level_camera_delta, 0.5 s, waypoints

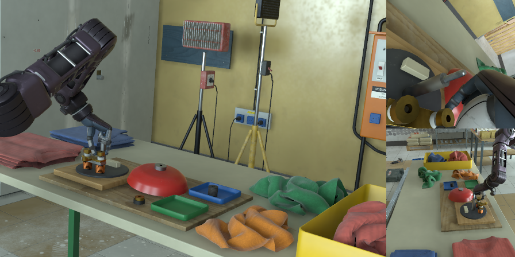R -249 400 1507, 12 97 -23, 89 0 45, 13, tips 13 21 104, 13 56 106, 5 38 52, -8 36 47, -18 35 43. Base. Camera 505, 2 20 98, 100 -7 0

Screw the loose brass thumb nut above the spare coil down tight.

R499500497499378500506t500496500i501504499m500499504r500499504l500499502
